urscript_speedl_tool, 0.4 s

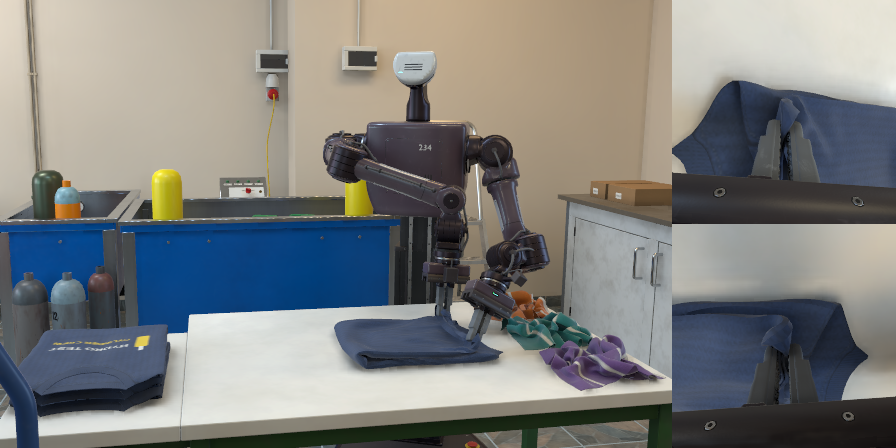R 272 499 1734, -7 99 -15, 98 10 17, 8. L 312 503 1534, -40 80 -45, -85 -50 -15, 6. Base. Camera 1349, 0 16 99, 100 0 0

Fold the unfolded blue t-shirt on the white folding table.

speedl(in_tool([0.000, 0.000, 0.000, 0.00, 0.00, 0.00]), a=5) # right
rq_move(240) # right
speedl(in_tool([0.000, 0.001, -0.002, 0.00, 0.00, 0.00]), a=5) # left
rq_move(241) # left
set_base([0.000, 0.000, 0.000])
